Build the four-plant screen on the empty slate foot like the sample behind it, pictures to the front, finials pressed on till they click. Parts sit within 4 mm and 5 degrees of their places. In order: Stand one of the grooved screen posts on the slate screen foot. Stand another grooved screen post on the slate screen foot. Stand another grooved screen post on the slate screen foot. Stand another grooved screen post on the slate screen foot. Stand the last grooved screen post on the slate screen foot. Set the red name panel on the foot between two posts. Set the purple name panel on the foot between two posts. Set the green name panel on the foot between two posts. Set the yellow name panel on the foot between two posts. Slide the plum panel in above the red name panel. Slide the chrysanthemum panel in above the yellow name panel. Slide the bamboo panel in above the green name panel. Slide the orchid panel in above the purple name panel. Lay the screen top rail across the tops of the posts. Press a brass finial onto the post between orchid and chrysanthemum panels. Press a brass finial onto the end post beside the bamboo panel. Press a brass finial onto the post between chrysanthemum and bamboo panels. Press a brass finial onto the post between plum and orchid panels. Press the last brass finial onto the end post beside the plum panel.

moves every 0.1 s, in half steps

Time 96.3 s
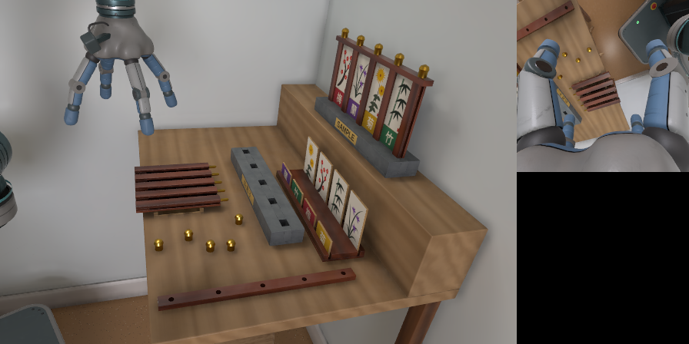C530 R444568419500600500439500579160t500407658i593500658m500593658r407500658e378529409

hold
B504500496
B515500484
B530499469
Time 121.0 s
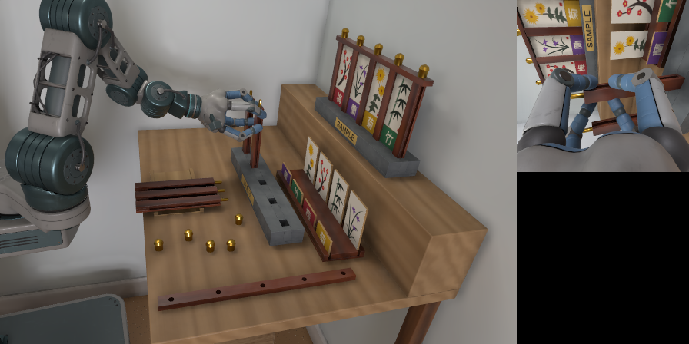C530 R509599492594522526466567566031t500476656i526500657m500526657r473500656e420536442

R499514502m496472485r527501486
Rm496472485r527501486
Ri473501486m496472485r527501486
Ri473501486m496472485r527501486
Ri473501486m496472485r527501486
Rt500508497i486501494m498485494r514501494
Rt500501500i500500499m500501500r499500500
Rt500498500i502500500m500502500r498500500
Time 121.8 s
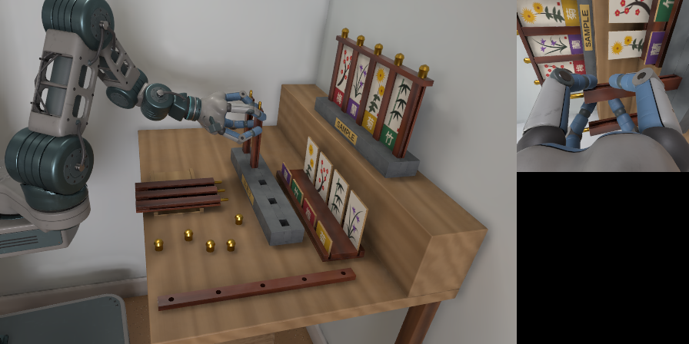C530 R509600492594522526466567566034t500474657i527500657m500527657r471500657e420537444

Rt500496500i504500500m500504500r496500500
Rt500493500i506500500m500506500r495500500
Rt500492500i507500500m500506500r494500500
hold
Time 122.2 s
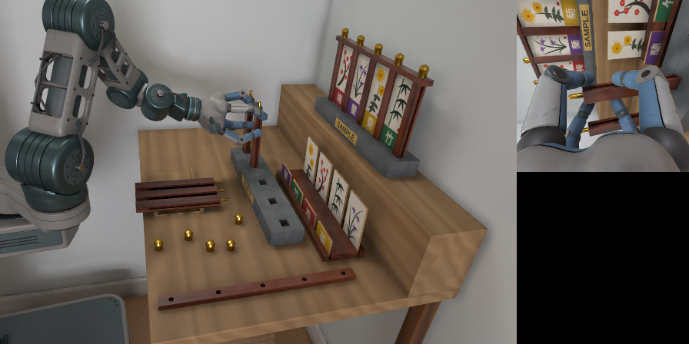C530 R509601492594522526466567566048t500466657i534500657m500533657r465500657e420537444

R501500498t500498500i502500500m500502500r499500500
R495498498
R487498494
R475496493501500503500
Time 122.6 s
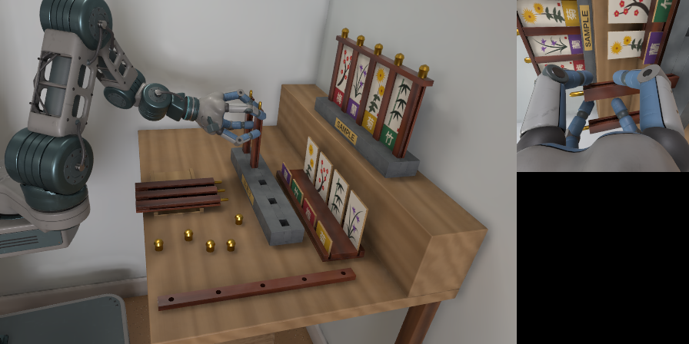C530 R507600492594522526466567566050t500466657i535500657m500535657r465500657e419537444

R465496489499500508500
R464498488495502517500
R469502486491502526500
R473508488490500533500
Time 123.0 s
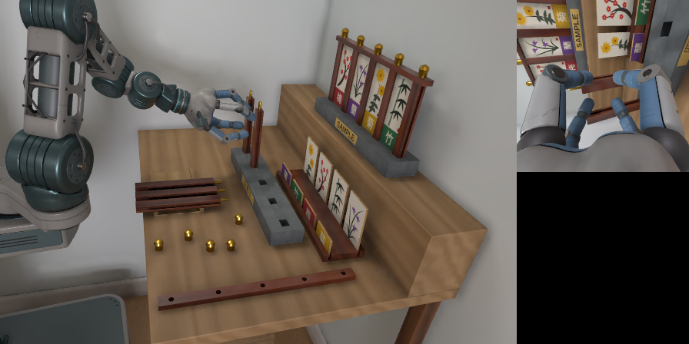C530 R500600490591533524459565564050t500466657i535500657m500535657r465500657e415532435

R476512485491500535500
R478516486490500537500
R478518486488498538500
R478520486488498538500
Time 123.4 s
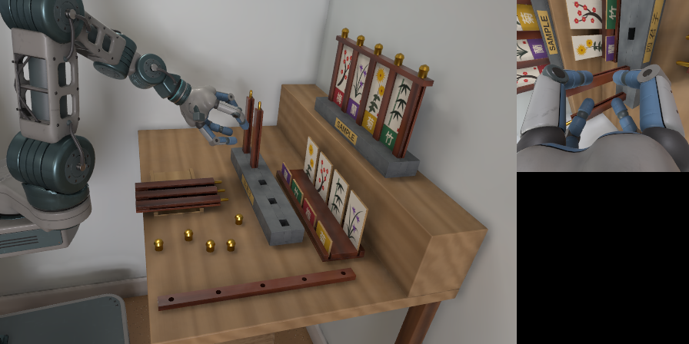C530 R494605486577560521441555558050t500466657i535500657m500535657r465500657e414529424

R479520484489500539500
R479520484489500539500
R480520485489500539500
R480520487490500537500
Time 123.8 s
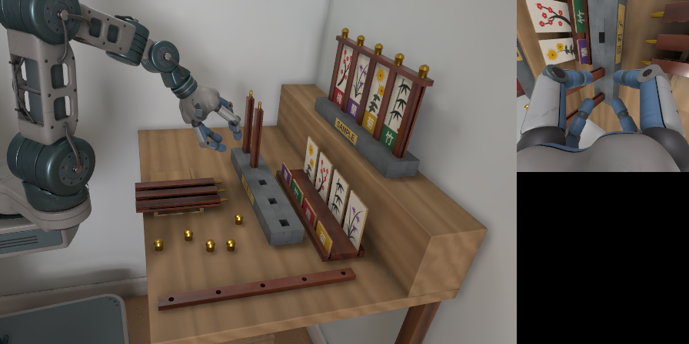C530 R489610483558580516427541555050t500466657i535500657m500535657r465500657e414529420

R480520487490500537500
R480520487488498538500
R480522487488498538500
R480522487490500537500
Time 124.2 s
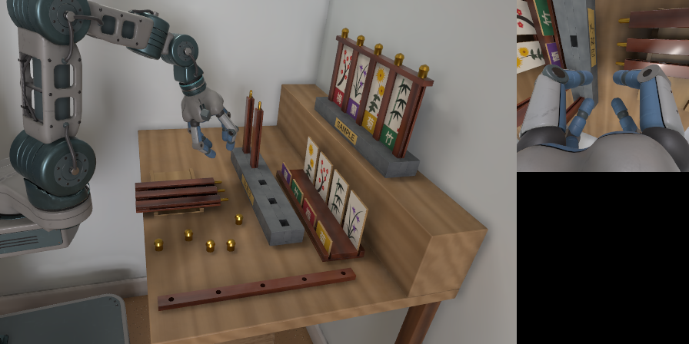C530 R484614480534594509418524552050t500466657i535500657m500535657r465500657e417529423

R479522484490500537500
R479522482489500539500
R480524485489500539500
R482526486490500537500
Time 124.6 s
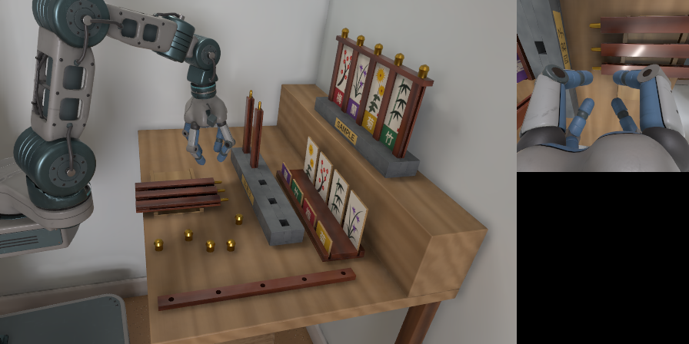C530 R479619476507600502414505551050t500466657i535500657m500535657r465500657e423531427

R485526489488500536500
R489528491489500535500
R493530495492500529500
R495530496495500522500
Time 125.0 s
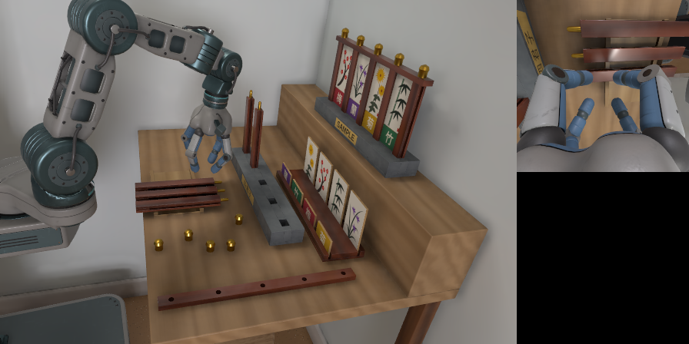C530 R476625474484599495415489551050t500466657i535500657m500535657r465500657e434534434

R498526499
R500518500500500504500
hold
hold
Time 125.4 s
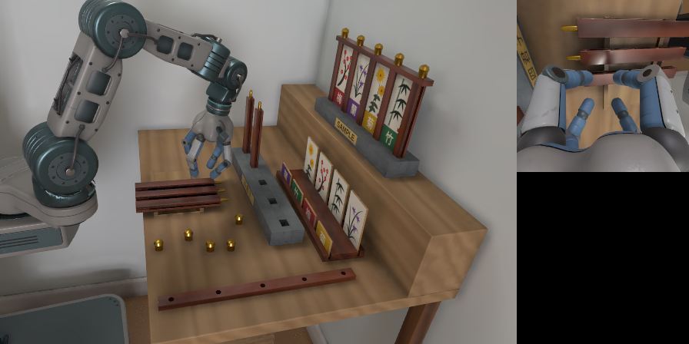C530 R476628474480598495415486551050t500466657i535500657m500535657r465500657e438536436

hold
hold
R500512500
R500524500499500502500
R501526498
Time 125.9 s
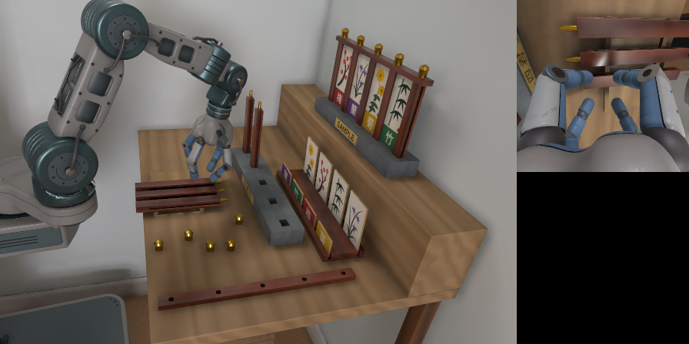C530 R476631474480598495415485551050t500466657i535500657m500535657r465500657e438537436

R500520500
R498510505498498499500e501508503
R497502512498494499500
R495500515500492500500
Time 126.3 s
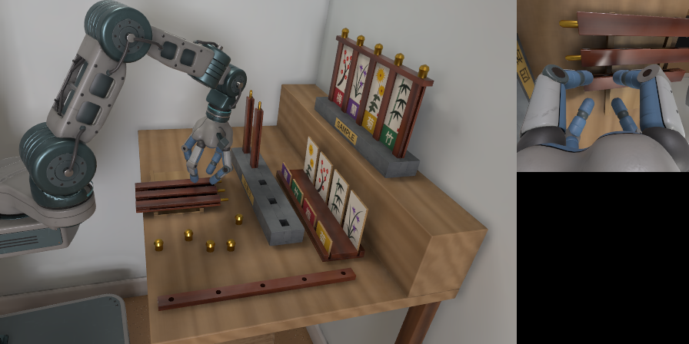C530 R475633476480598493414486549050t500466657i535500657m500535657r465500657e439538437

R494500515500492500500
R496502505500492500500t500500501r500500501
R498504495500492500500
R501514494
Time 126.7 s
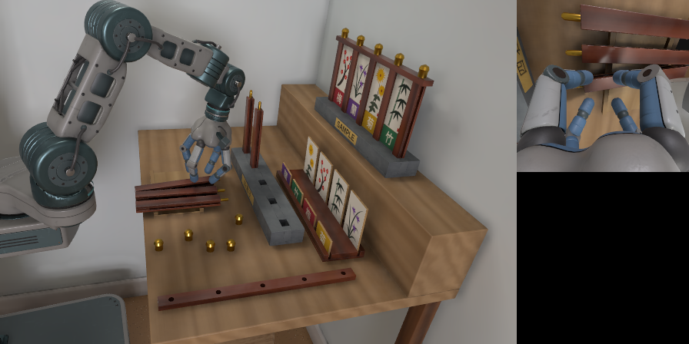C530 R475634476480598492411486544050t500466658i535500657m500535657r465500658e439538438

R501524498
R500524500
R500516500
R500508500
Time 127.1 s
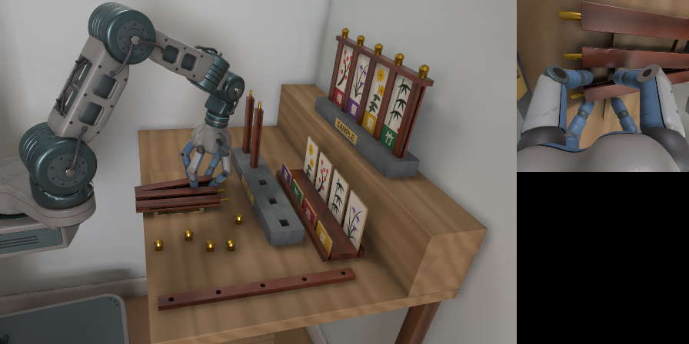C530 R475638476480598492411485544050t500466658i535500657m500535657r465500658e440540439

hold
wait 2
Rt500506500i496500501m500496501r506500500
Rm500496501
Rt500506500i496500500m500495500r506500500
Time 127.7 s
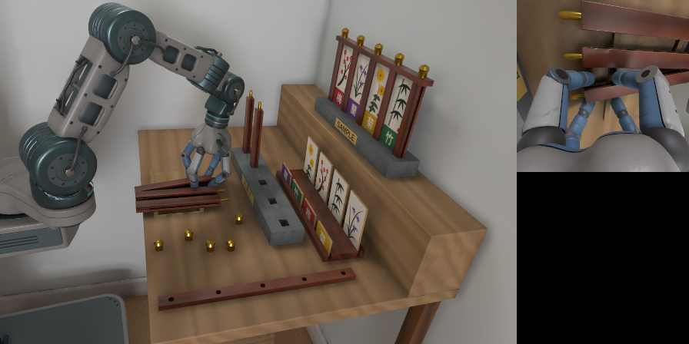C530 R475638476480598492411486544043t500470658i533500658m500532658r468500658e440540439

Rt500506500i500500499m500494500r501500500
Rt500506500m500494500
Rt500500499i501500500m500494500
Rt500505498i495500499m500494498r507500498
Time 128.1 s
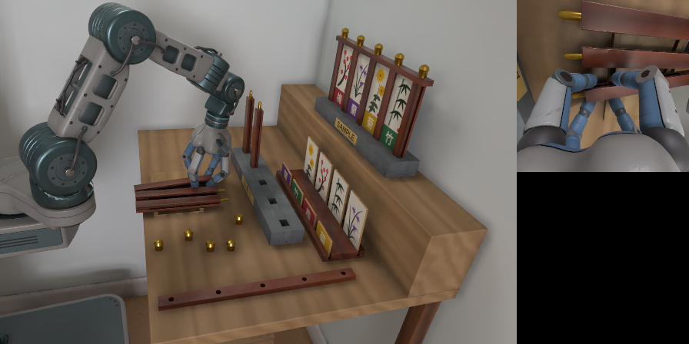C530 R475638476480598492411486544035t500473658i532500657m500527658r469500658e440540439

Rt500512494i483500494m500484492r519500492
Rt500520491i473500488m500475486r529500486
Rt500521490i472500486m500472484r530500484
R500494500501500498500
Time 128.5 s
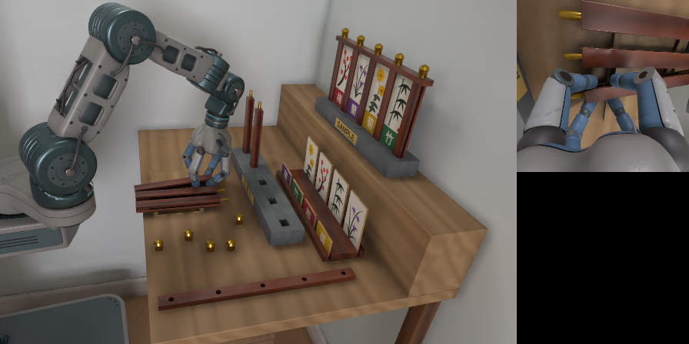C530 R475638476480598492411486544030t500475657i528500656m500524657r473500657e440540439

R500484500i475500487
R501468498502500495500
R505452498506502487500
R513440495508504477500
